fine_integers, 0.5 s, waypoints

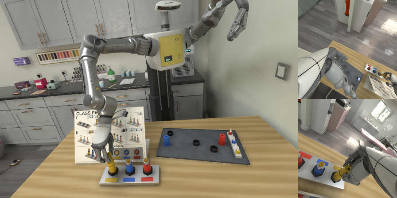R 552 -684 116, 0 1 -100, 73 -68 0, 20, tips 15 32 134, 26 68 135, 6 68 135, -11 44 66. L 693 -204 586, -42 -54 -73, -79 -17 59, 104, tips 9 10 133, 25 -112 135, 6 -113 135, -11 -113 131. Base. Camera 1109 -708 593, -83 38 -40, 46 88 -12
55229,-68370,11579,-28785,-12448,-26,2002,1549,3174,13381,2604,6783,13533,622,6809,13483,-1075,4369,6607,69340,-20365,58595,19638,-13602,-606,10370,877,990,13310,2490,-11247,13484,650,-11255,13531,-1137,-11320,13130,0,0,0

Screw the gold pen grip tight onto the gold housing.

55293,-68448,11623,-31358,1907,53,515,1751,5286,12781,2405,5736,13232,584,5806,13094,-1078,4525,6117,69379,-20406,58576,19622,-13620,-580,10370,877,987,13310,2492,-11247,13484,650,-11253,13532,-1137,-11320,13130,6,-1,5
